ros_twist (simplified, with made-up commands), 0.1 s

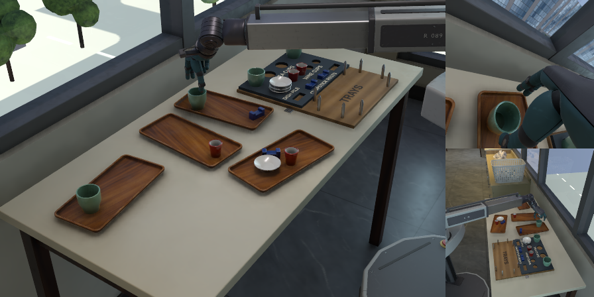R 676 582 918, 1 0 -100, 99 -13 1, 76, tips 15 2 122, 24 92 122, 6 93 123, -9 31 78, -18 32 70. Base. Camera -766 1338 1755, 72 -42 -56, -52 -86 -2

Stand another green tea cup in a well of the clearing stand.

twist: {linear: {x: 0.003, y: -0.001, z: -0.008}, angular: {x: 0.00, y: 0.00, z: 0.00}}
gripper: {position: 0.076}
thumb: {thumb_x: 0.000, thumb_y: 0.000, thumb_z: 0.000}
index: {index_x: 0.000, index_y: 0.000, index_z: 0.000}
middle: {middle_x: 0.000, middle_y: 0.000, middle_z: 0.000}
ring: {ring_x: 0.000, ring_y: 0.000, ring_z: 0.000}
little: {little_x: 0.000, little_y: 0.000, little_z: 0.000}
cmd_vel: {linear: {x: 0.000, y: 0.000}, angular: {z: 0.00}}
